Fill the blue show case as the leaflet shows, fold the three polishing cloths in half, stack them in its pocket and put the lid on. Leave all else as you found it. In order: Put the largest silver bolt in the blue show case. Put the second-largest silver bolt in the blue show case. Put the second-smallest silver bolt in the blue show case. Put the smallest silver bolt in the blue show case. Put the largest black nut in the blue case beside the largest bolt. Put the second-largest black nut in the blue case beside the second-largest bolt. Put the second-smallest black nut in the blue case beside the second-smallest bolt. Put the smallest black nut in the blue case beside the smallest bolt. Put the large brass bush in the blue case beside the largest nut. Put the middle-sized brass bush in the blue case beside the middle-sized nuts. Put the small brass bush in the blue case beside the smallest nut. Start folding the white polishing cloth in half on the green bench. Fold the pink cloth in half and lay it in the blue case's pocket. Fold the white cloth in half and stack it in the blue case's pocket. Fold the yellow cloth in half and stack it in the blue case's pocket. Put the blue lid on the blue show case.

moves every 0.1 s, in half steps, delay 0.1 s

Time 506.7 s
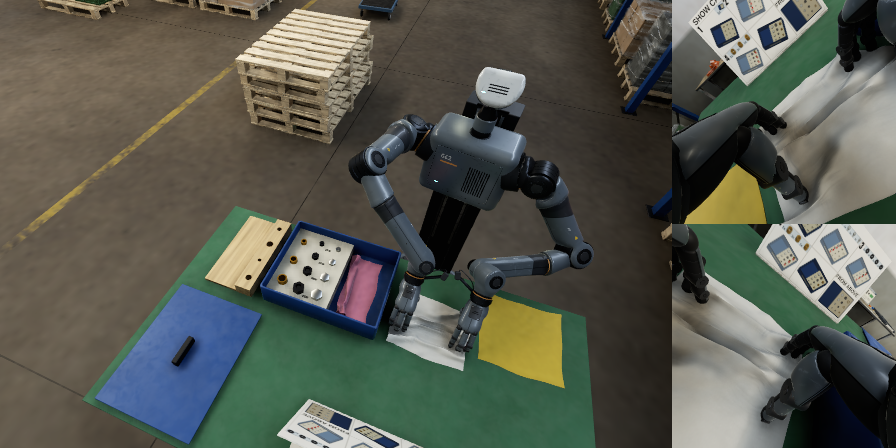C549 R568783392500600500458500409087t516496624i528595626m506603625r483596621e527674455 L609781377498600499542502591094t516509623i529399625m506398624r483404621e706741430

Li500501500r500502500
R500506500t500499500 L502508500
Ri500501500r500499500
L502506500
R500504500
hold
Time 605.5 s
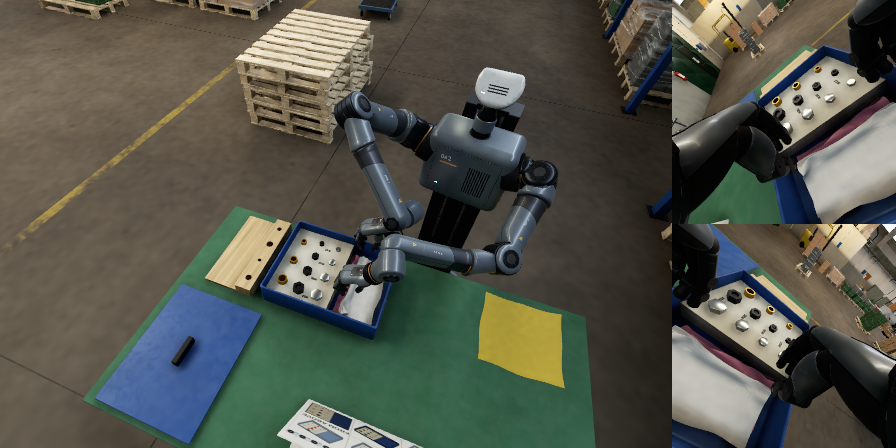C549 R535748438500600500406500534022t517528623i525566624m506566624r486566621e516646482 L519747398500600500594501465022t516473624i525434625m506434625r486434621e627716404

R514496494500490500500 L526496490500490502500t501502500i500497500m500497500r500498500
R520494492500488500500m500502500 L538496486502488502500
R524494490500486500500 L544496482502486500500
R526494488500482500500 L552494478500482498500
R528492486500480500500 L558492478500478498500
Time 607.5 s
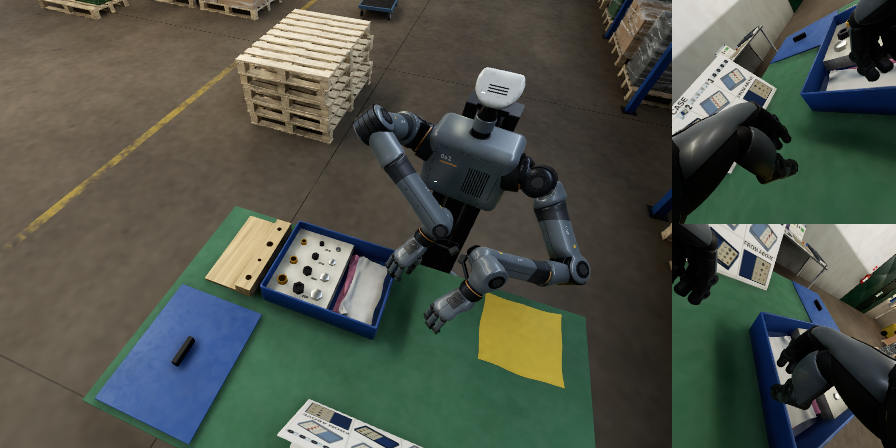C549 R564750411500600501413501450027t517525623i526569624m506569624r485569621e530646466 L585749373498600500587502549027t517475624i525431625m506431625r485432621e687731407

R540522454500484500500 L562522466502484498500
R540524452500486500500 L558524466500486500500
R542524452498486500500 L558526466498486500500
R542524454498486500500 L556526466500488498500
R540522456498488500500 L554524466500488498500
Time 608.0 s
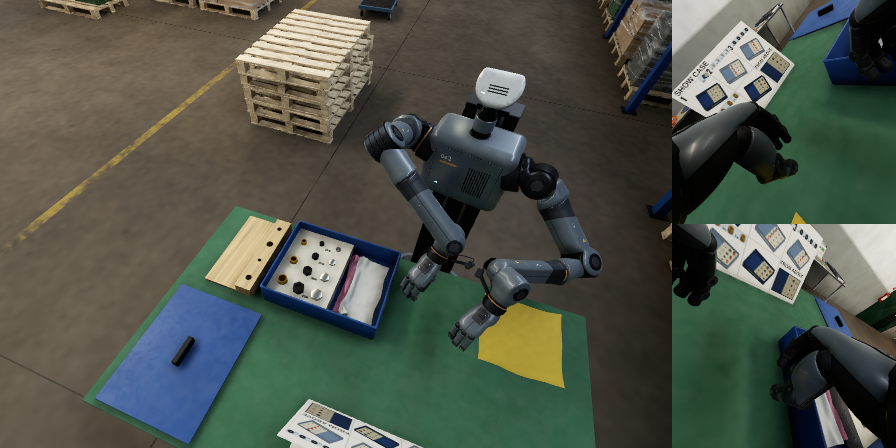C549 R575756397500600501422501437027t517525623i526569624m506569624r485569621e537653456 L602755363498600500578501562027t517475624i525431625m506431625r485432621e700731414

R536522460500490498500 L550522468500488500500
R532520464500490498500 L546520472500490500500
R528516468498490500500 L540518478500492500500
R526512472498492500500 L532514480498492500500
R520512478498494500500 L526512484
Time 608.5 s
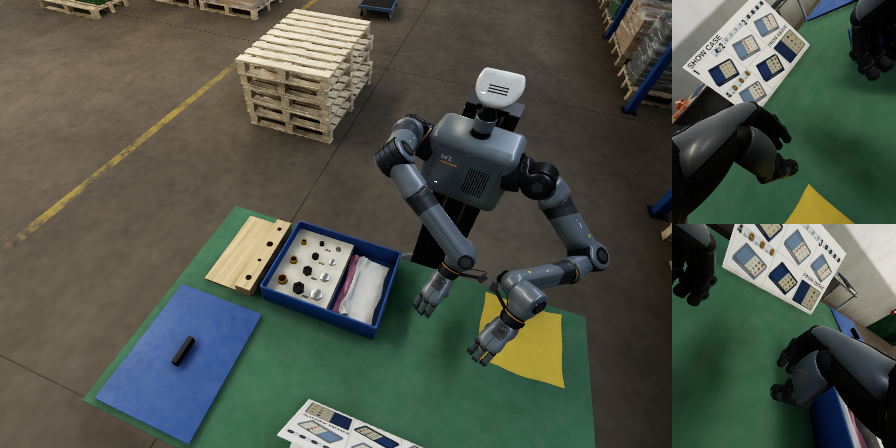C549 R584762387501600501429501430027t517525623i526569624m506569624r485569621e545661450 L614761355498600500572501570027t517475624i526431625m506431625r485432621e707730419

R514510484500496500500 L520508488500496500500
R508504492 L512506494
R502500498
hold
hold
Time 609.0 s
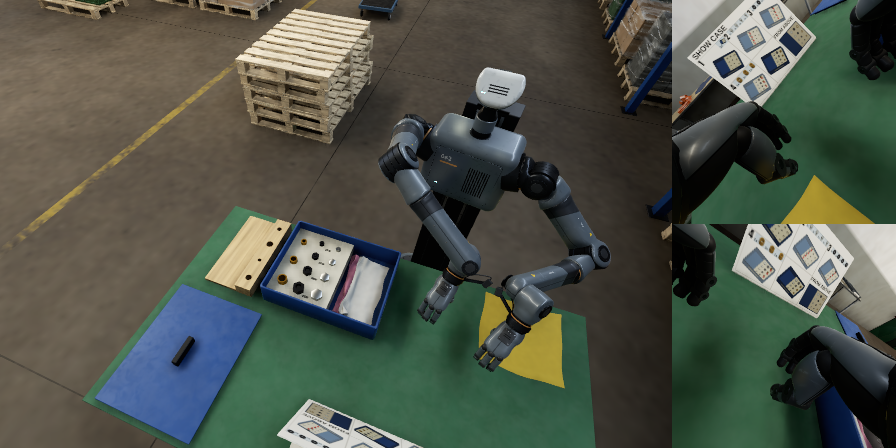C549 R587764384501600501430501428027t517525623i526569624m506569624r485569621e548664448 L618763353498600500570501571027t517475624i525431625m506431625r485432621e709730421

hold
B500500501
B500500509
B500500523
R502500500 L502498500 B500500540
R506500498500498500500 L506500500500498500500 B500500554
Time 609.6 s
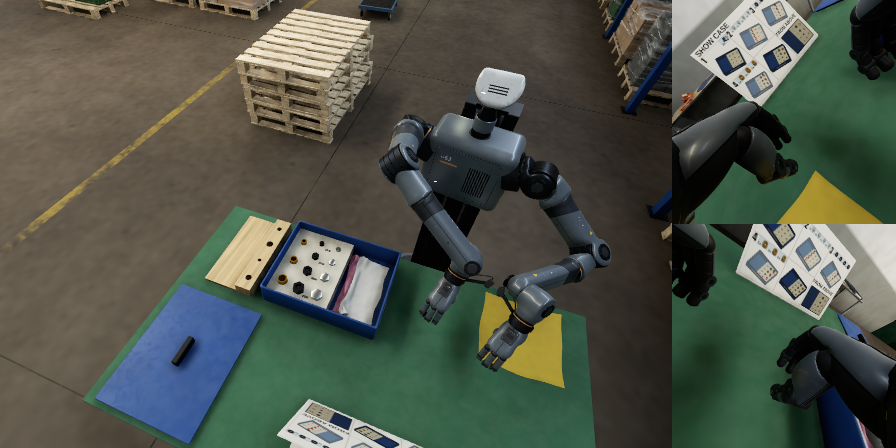C549 R590764383501600501432501426027t517525623i526569624m506569624r485569621e549664445 L622763353499600500568501573027t517475624i526431625m506431625r485432621e711730423

L506500500 B500500563
B500500568
B500500569
R500498502 B500500566
B500500559
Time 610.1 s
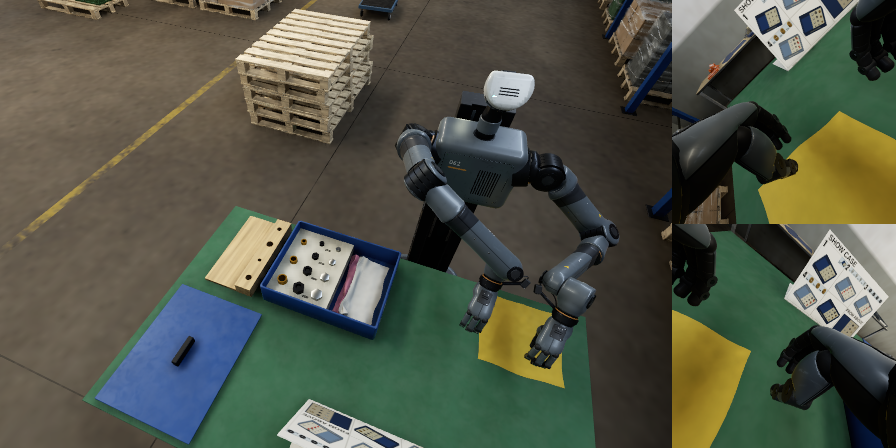C549 R621764378500600501452501412027t517525623i526569624m506569624r485569621e566664429 L659763356499600500548501588027t517475624i526431625m506431625r485432621e729730445

B500500548
R498500500 B500500534
R496500500 B500500517
R494500500
R494500498 L494500498
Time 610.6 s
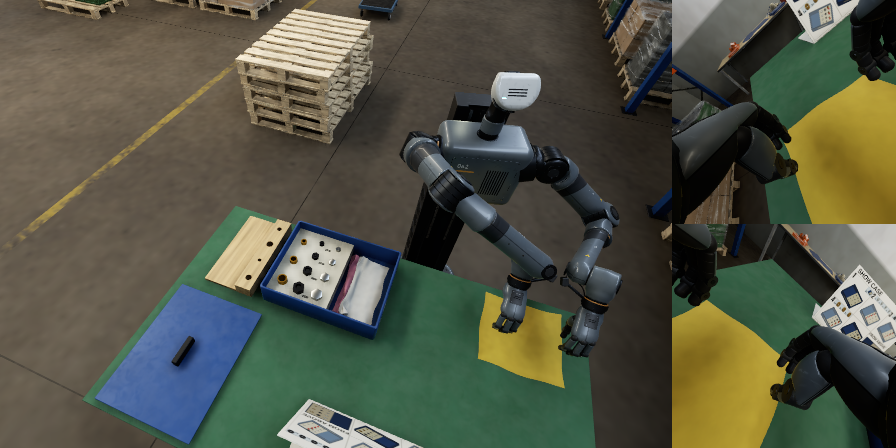C549 R643763379500600501467501406027t517525623i526569624m506569624r485569621e579664420 L683763363498600499533501594027t517475624i525431625m506431625r485432621e737730463

hold
hold
hold
R500500502
hold
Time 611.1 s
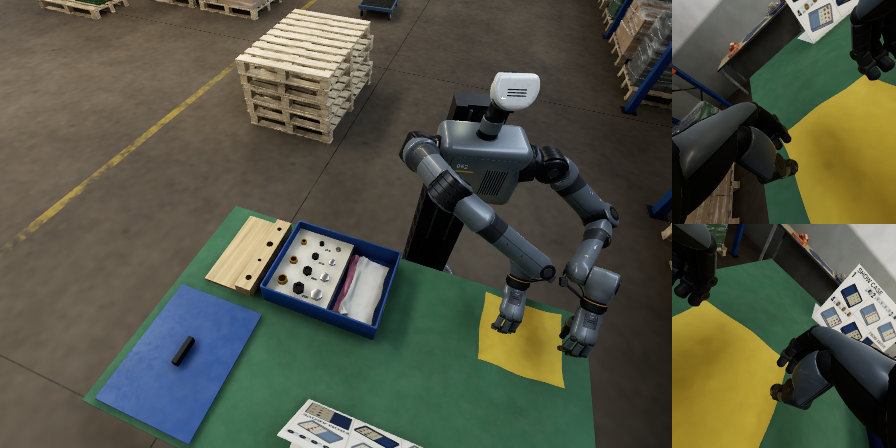C549 R641764378500600501467501406027t517525623i526569624m506569624r485569621e579664420 L682763363499600499534501594027t517475624i526431625m506431625r485432621e737730462

hold
hold
hold
R500506500 L500504500
R500512500502500500500 L500510500502500500500
R498516502 L498516502
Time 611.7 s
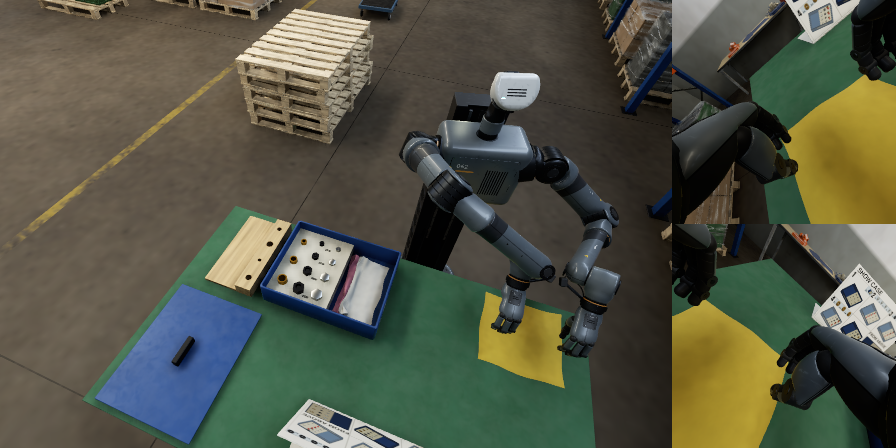C549 R641764378500600501467501406027t517525623i526569624m506569624r485569621e579664420 L682763363499600499534501594027t517475624i526431625m506431625r485432621e737730462

R498518500502500498500 L498518502502500498500
R500520500502500498500 L498520502504500498500
R500520500502502498500 L498520500504502498500
R498522502504502498500 L498522500
R498524502 L498524502502500498500
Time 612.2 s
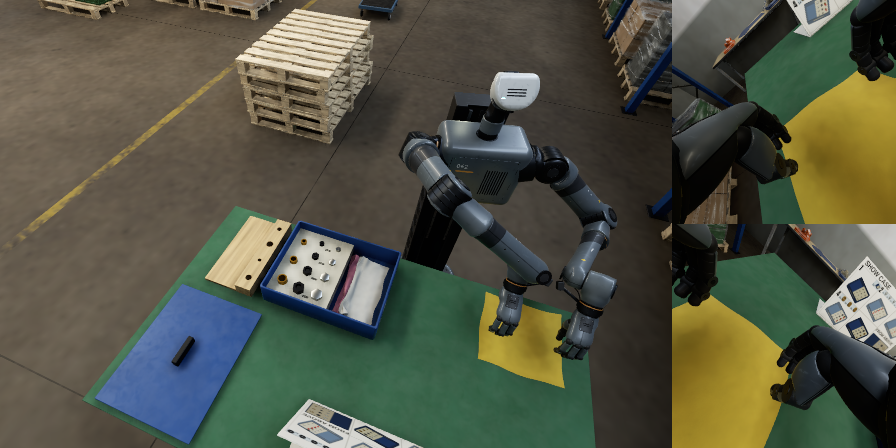C549 R641769379501600504466504406027t517525623i526569624m506569624r485569621e579668419 L682768363500600502534498594027t517475624i525431625m506431625r485432621e736731462

R500524500502500500500 L498524502504500498500
R500524500502500498500 L498522500
R498524502502500498500 L498522500502500500500
R498522500502500500500 L498522500502500500500
R498520500 L500520500
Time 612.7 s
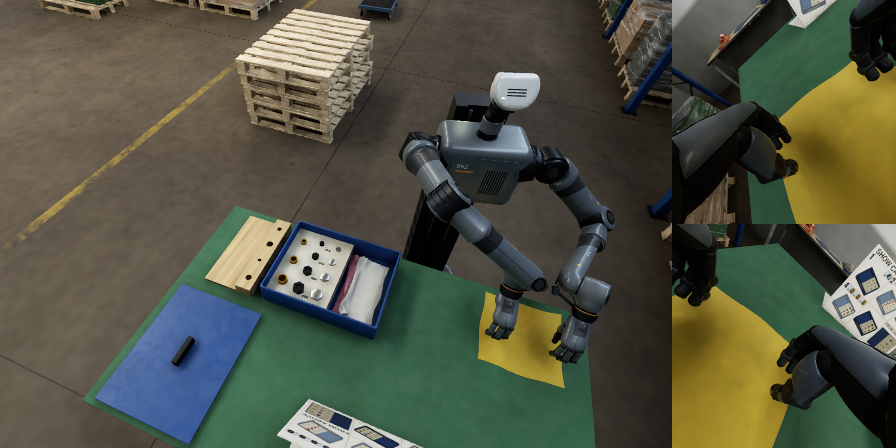C549 R641776379503600506466507406027t517525623i526569624m506569624r485569621e580672419 L681775363501600505534495594027t517475624i525431625m506431625r485432621e735733461

R500518500 L500518502
R500514500 L500514502
R500512500 L500510500
R500510500 L500508500
R500508500 L500508500
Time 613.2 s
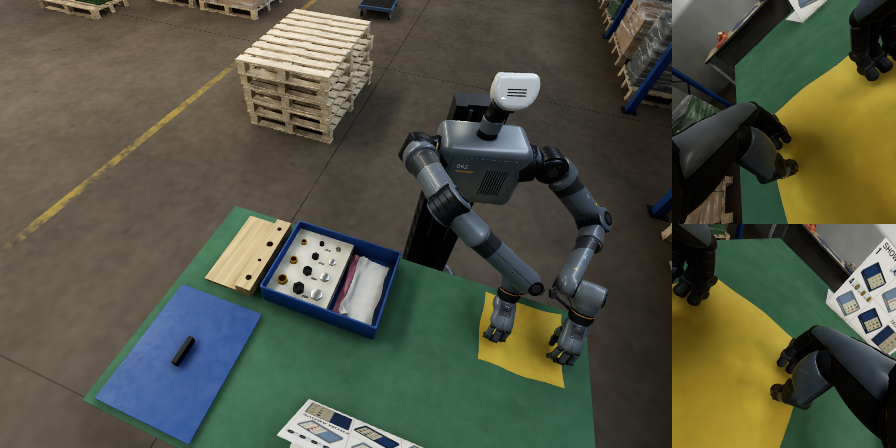C549 R641781379502600507466507406027t517525623i526569624m506569624r485569621e581676418 L681779363501600506534494594027t517475624i526431625m506431625r485432621e734735462

hold
hold
hold
R500500502 L500500500
R500502502 L500504500
R500506500 L500506502
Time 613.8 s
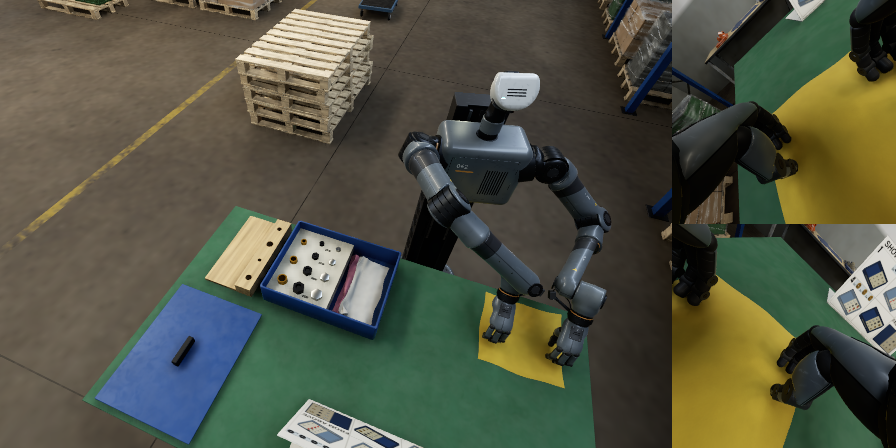C549 R641782379503600507466507406027t517525623i526569624m506569624r485569621e581676418 L681780363501600505534494594027t517475624i526431625m506431625r485432621e733735462

R500506500 L500506502
R500506500 L500508502
hold
R500506502
hold
Ri500500501
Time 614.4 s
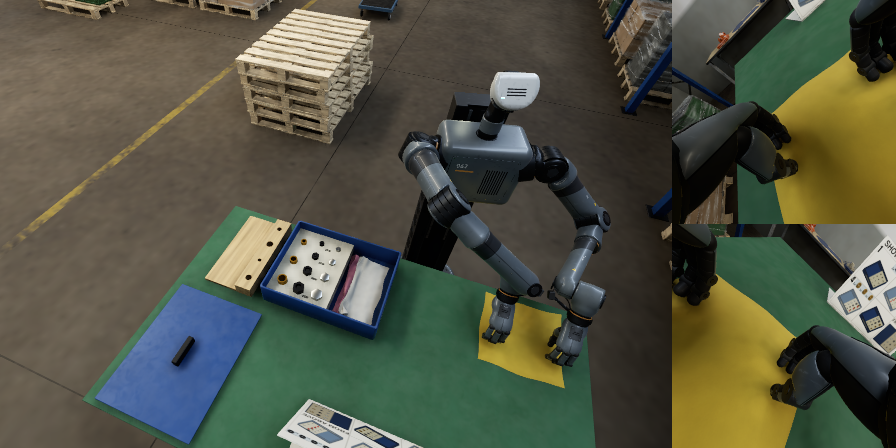C549 R641783379503600506466507406027t517525623i525569624m506568624r485569621e581677418 L681781363501600505534495594027t517475624i526431624m506431625r485432621e733735462

L500508502
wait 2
R500508504 L500508504
R502508506 L502508506i500501501
R504506510 L504508510
R504508512 L504510512504500498500i500502500m500501499
R504508514 L504510514
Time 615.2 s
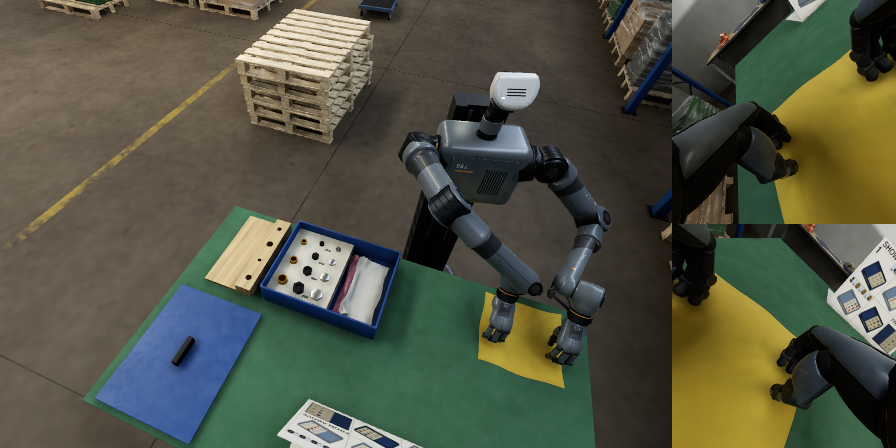C549 R641782380502600506466506406028t517525623i526571625m506569624r485569621e582677418 L682781364501600504534496594028t517475624i526429626m506431625r485432621e734735463

R506508516i500497499 L504510516i500505499
R506508518i500495499 L506510516i499507499m500500501
R508508518i499493498 L506510516
R508508518i499491498 L506510516i499509498
R508508518i499491498 L508510516i499509498
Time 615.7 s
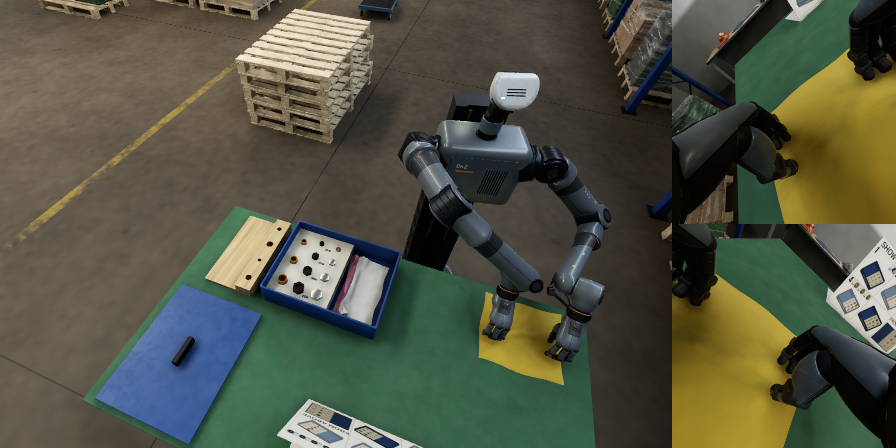C549 R642782382502600505466506406030t517525623i526573625m506569624r485569621e583676418 L682781367501600504534495594029t517475624i526428626m506432625r485432621e735735465

R506506518i499491499 L508510516i499509498
R506506518 L506508516i499508498
R506506516i499493499 L506508516i500502499
R506506516 L506508516i500496501m500503499
R506506518i500499500m500497500 L508508516
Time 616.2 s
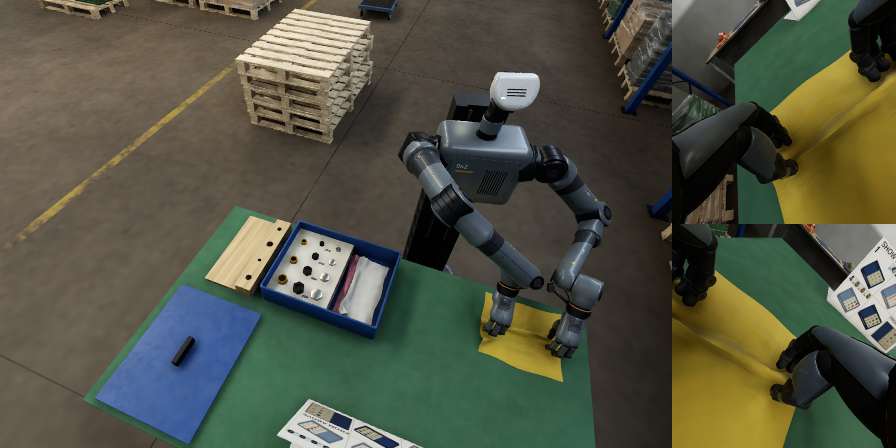C549 R643783385502600506466506406026t517525623i525564624m506571625r485569621e584676419 L683781370502600505534495594026t517475624i525437623m506429625r485432621e736734468

R508506518i500504501 L508508514i500496501m500504499
R508506516i500505501m500495500 L506508512502500500500
R506506516m500494500 L506508512m500501500
R506506514i500502500 L506508512
R506506512m500493499 L504508512i500504500m500499501
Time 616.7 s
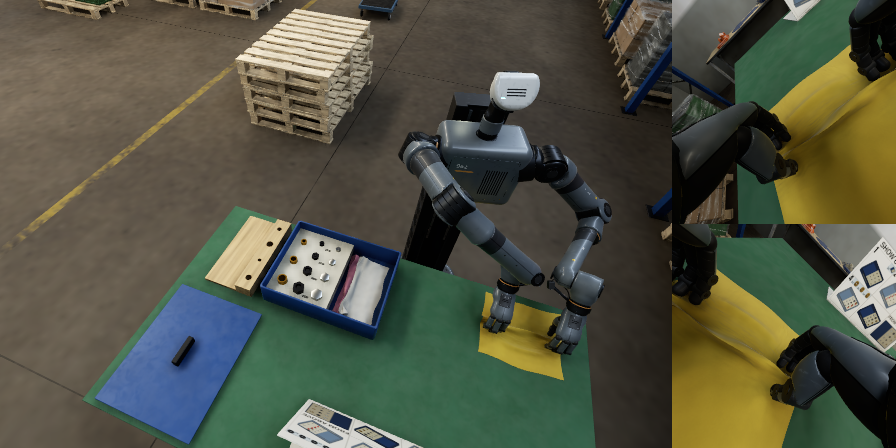C549 R644782388502600506466506406028t517525623i525568625m506571625r485569621e584675419 L684781372501600504534495594029t517475624i526428625m506432624r485432621e737733471

Lm500499500
Rm500494499 Li499506499
Li499507499
Rm500500499
Rm500503500 Li499507498
Li499507498
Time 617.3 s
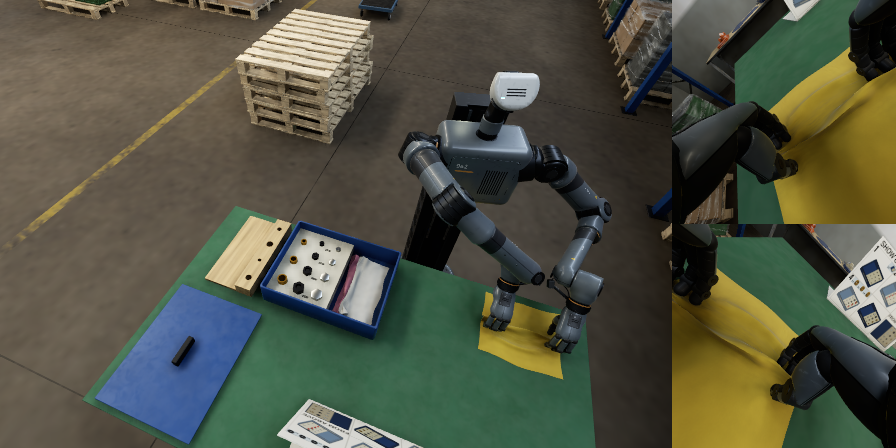C549 R644782389502600506466506406026t517525623i526569624m506565624r485569621e585675419 L685781373501600504534495594028t517475624i526429625m506431624r485432621e738733472

Rm500503501 L504508504
hold
Ri500498500 Li500501500
Li500500501m500502501
Li500497501
Ri500497500 L502504500i500496501
L502502498m500502500
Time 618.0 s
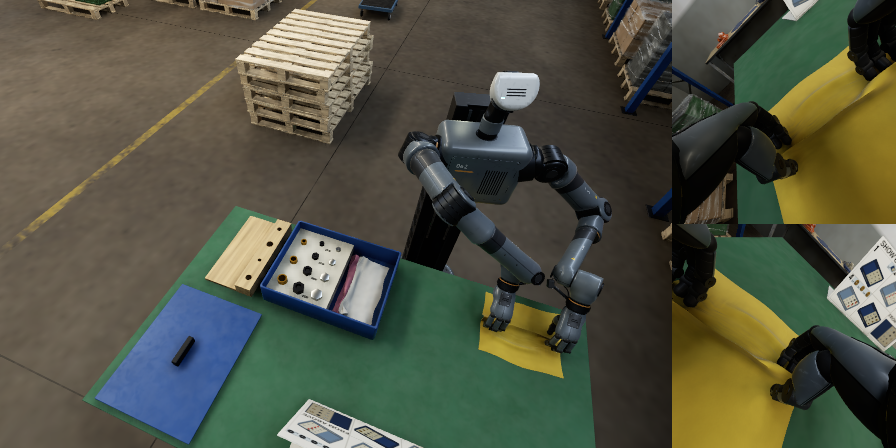C549 R644782389502600506466507406028t517525623i526570625m506568625r485569621e585675419 L685781374502600505535495594026t517475624i525435624m506430625r485432621e738733472

L502500496m500502500
Ri500497500 L500496496m500502500
L498494494
L496494490m500499500
L496496488
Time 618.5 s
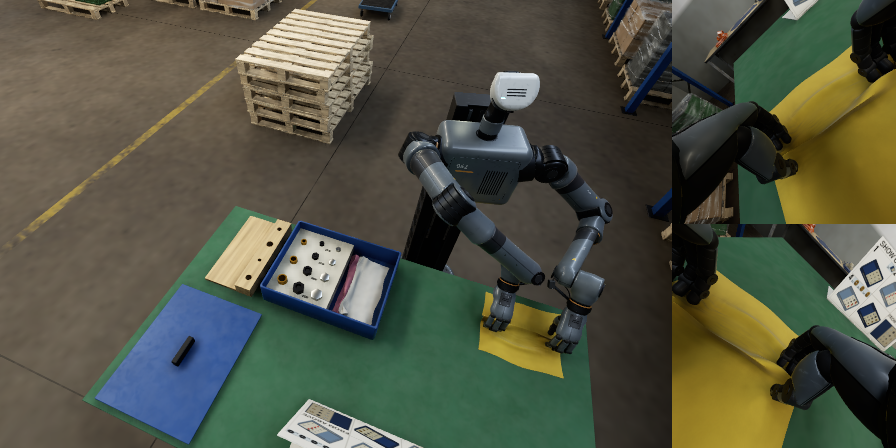C549 R644782389502600506466506406027t517525623i525569625m506568625r485569621e585675419 L685780373502600506534494594026t517475624i525432625m506433625r485432621e738733471

L496498488
L498504492
L500506494
L500506496
L500506500
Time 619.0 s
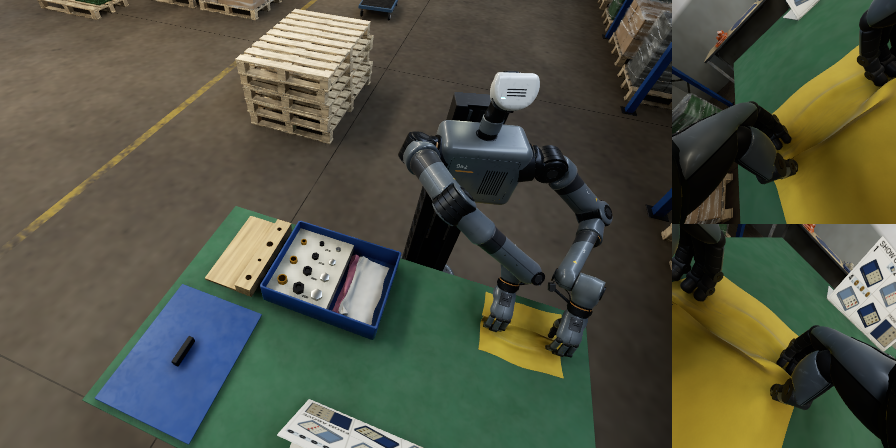C549 R644782389502600506466506406027t517525623i525569625m506569625r485569621e585675419 L684780370502600506534494594027t517475624i525432625m506432625r485432621e737733468

L500506500
L500506500
L500508500
Ri500497499 L500510502
Lm500499500
hold
Li500498500
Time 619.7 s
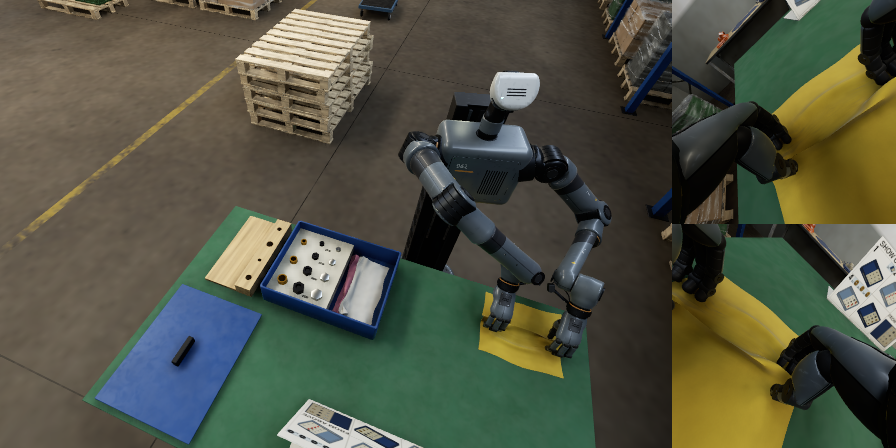C549 R644782389502600506466506406028t517525623i526569625m506569625r485569621e585675419 L684781370501600505534495594026t517475624i525432624m506432624r485432621e736734468

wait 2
L502508504
L502508508i500498501m500498500
L504508510
L504508510
L502510510m500501500
L502510510i500502500
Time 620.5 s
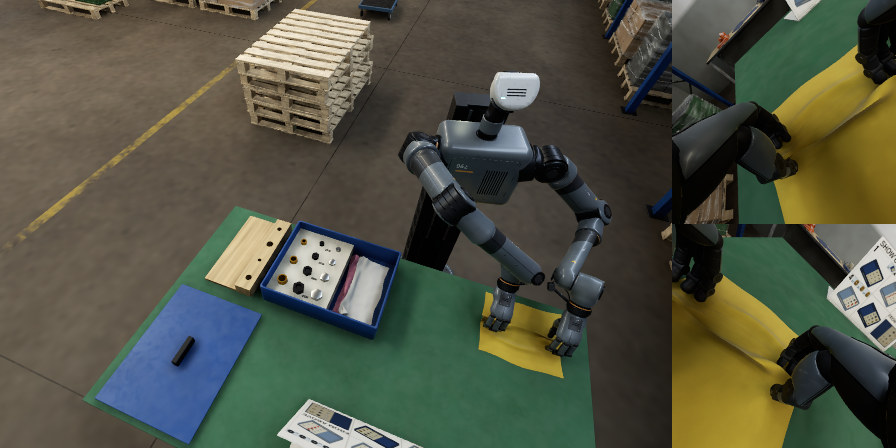C549 R644782389502600506466506406027t517525623i525569625m506569625r485569621e585675419 L684781371501600504534495594029t517475624i526429625m506430624r485432621e737734469

L504510512i500503500
L504510512i500505499
Li499507499
L502510508i499508498
L502510508i499509498
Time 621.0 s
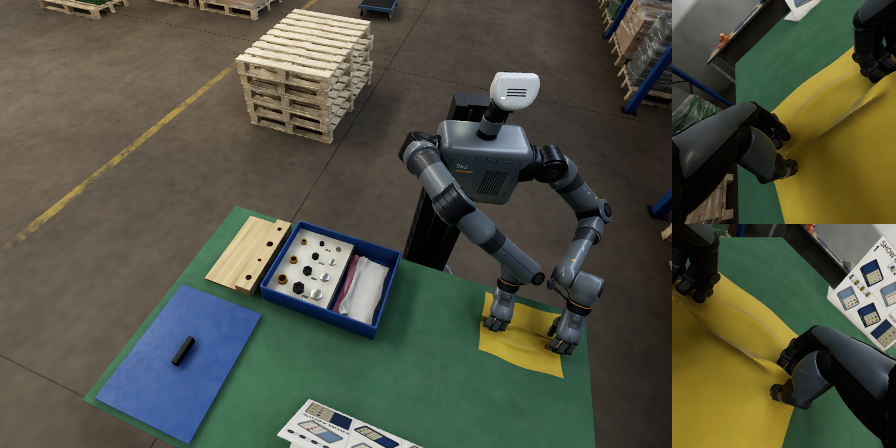C549 R644782389502600506466506406027t517525623i525569625m506568625r485569621e585675419 L684781372501600504534496594030t517475624i526426625m506431624r485432621e737733471

hold
Li499508499
hold
hold
L502508504502500500500
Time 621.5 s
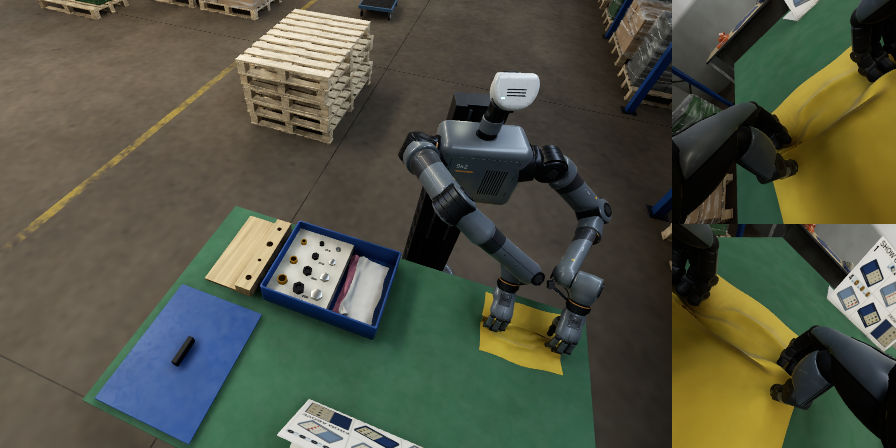C549 R644782389502600506466506406027t517525623i525569625m506568625r485569621e585675419 L684781373501600505534495594026t517475624i525434624m506431624r485432621e737733471

R502506506498500500500 L502508504500500500500i500502500
L502508504498500502500i500501500m500501501
R504506504498498502500i500496500 L502508502496500502500
R502506504496498502500 L502510502496500502500i500500501
R502506504496500502500 L502510502498500502500i500499500
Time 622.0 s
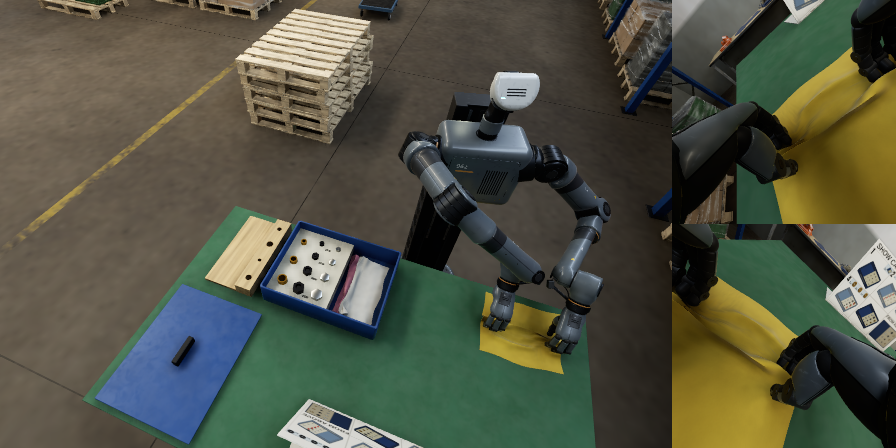C549 R644783389501600504466504406027t517525623i525568625m506569625r485569621e586675419 L684781372500600502534498594025t517475624i525435624m506431624r485432621e737734473

R502508502498500502500i500497499 L502510502498500500500i500498500
R502508502498500502500 L502510502498500500500i500497500
R502506502498500500500i500498499 L502510500498500502500i500497500
L502510500t499501499
Rt500499501i500502501
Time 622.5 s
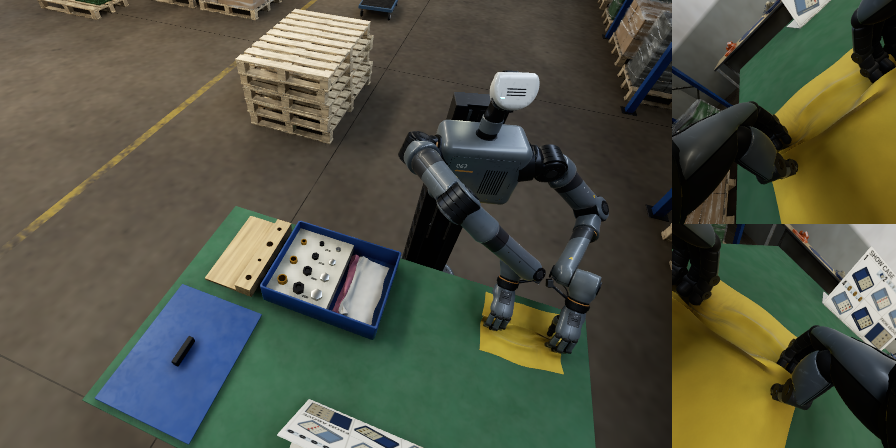C549 R645783389500600500466500406025t517526623i525566624m506569625r485569621e588675420 L684781372499600498535502594026t517475624i525433624m506432625r485432621e737734475

Ri500503501
Lt499500500m500499500
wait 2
Rt501498501 Lm500499500
L502508500t499500501
R500504500 Lt499501501i500499500
Rt501497500 Lt500497500i500502500m500501500r500505500
Lt501492498i500504499m500503499r501506500
Rt500497500 Lt501493498
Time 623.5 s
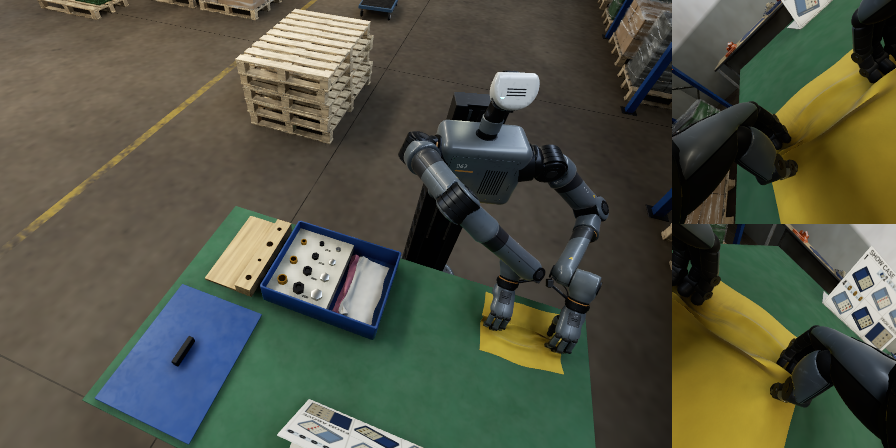C549 R645783389501600500466500406026t517526624i525568625m506569625r485569621e587675420 L684781372499600498535502594027t517475624i525432624m506431624r486433621e737734475

Lt500495499i500502500m500502500
Lt500498500i500499501
Lt500499500
Rt500499501i500497500m500498500r500499500 Lt500498500r500501500
R502506498t500504500i499494500m500495500r500495500 Lt500494499i500502500m500502500
Rm500495500 Lt501491498i500504499r500501500
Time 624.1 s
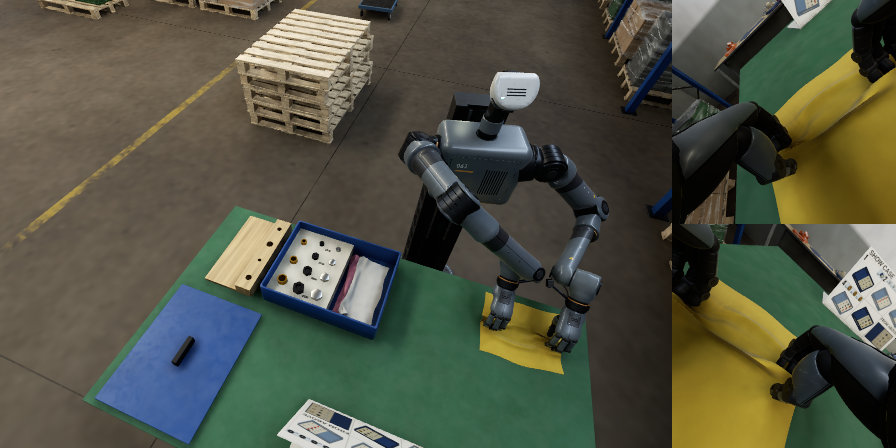C549 R645783389500600500466500406025t517526624i525567625m506568625r486568621e588675420 L684781373499600498535502594022t517473623i525435624m506435624r486438621e737734475

R500506496t500506500i499494500m500495500r500495500 Lt501491498m500503499r500501500
R498504496i499494500m500495500r500495500 Lt500494499i500504499r500502500
R496504496t501501500i499493500m500495500r500495500
R496506494i499493499m500494499r500495500 Lt500498500m500501500
R498506494498500502500i499493499m500494500r500495500 L502508502i500504499m500501500r500501500
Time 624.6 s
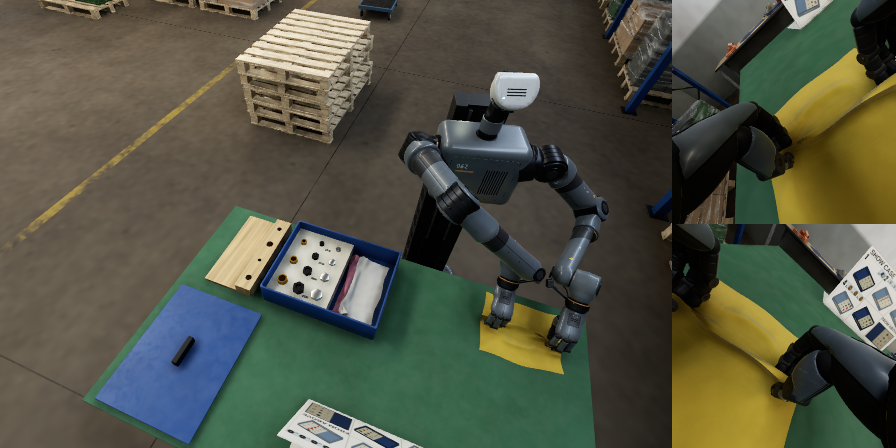C549 R645783389501600500466500406016t516526624i524557625m506559625r486560621e587675420 L684781372498600498535503594010t517463621i525437624m506438623r486440621e737734475

R498504496i499494500m500495500r500495500 Lt500498500m500502500r500501500
R498504496i500495500m500495500r500495500 Lr500502500
Ri500495499m500494500r500495500 Li500505499
Rm500495500r500495500 L502510502m500501500
Rt501507499i500499500m500500499r500494500 Lt500499499m500501500r500501500
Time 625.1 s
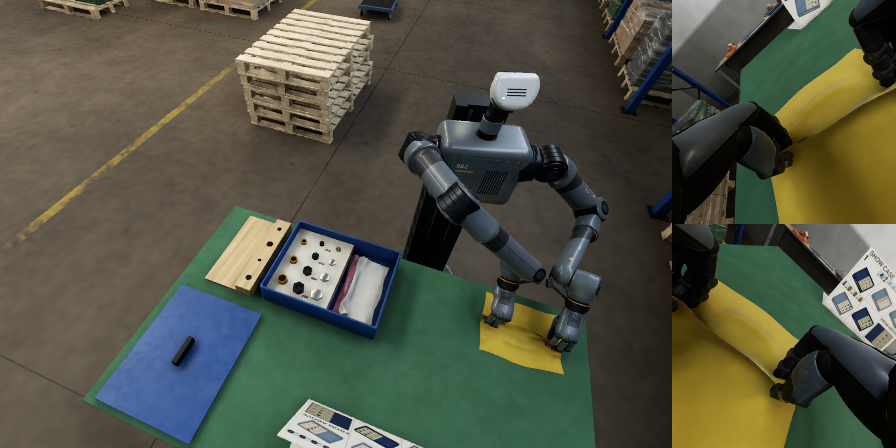C549 R645783389500600500466500406009t516524624i524549624m506551625r487552621e587675420 L684781372498600497535503594006t517461621i525438624m506440623r486442621e737734475

Rt501513498i500497499m500499499 Lm500501500
Rt501517497i500495498m500498499 Lt500499500
Rt501515496i500495498m500497499
Rt501513497m500497499
L502508504t500499500i500504499m500501500r500501500
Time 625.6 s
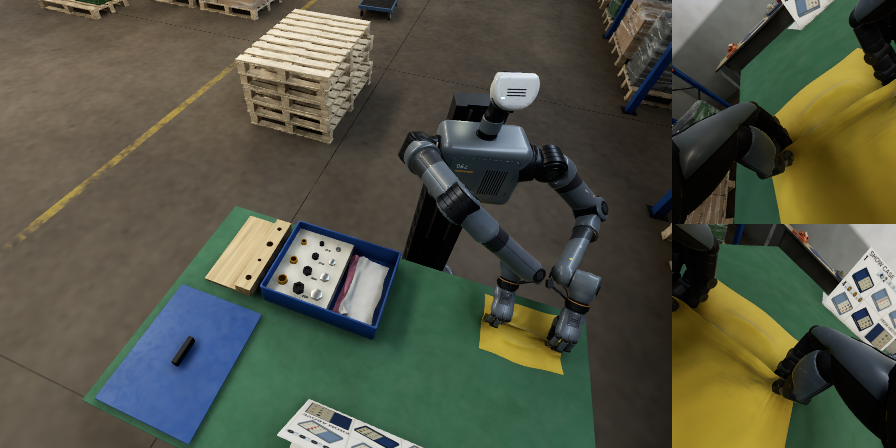C549 R644783388500600500466500406000t516532624i523547624m506549624r487547621e588675420 L684782372498600497535503594005t518460621i525439624m506441623r487443621e737735475

R500504500
Rm500497499 Li500505500
Lm500501500
Lt500499500r500501500
Li500505499m500502500
Lt500498500r500501500
Li500505498r500501500
Li500506498m500501500r500502500
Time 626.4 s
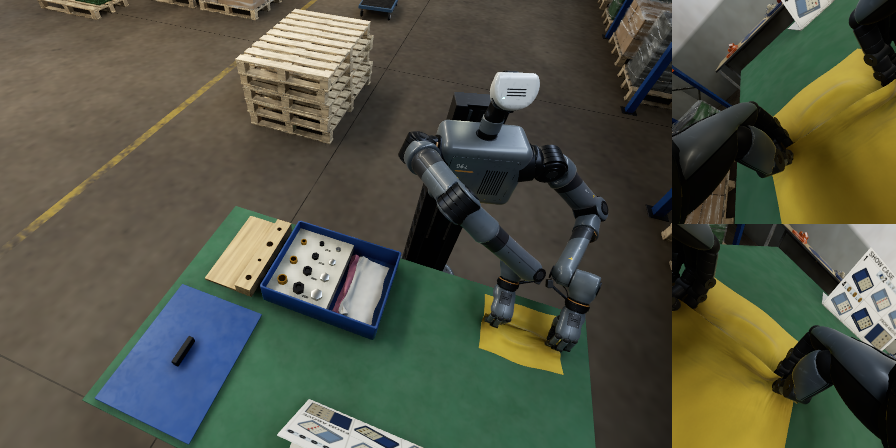C549 R644783388500600499466499406000t516532624i523547624m506549624r487547621e588675420 L684781372498600497535503594001t518459621i525440625m506443623r487445621e737735475

Lt500498500m500502500
Lt500498499
L500500500500500500500
L502504500504500498500
L504508502508500496500t500497499i500505499
L504508502508500496500
L504508500508500496500
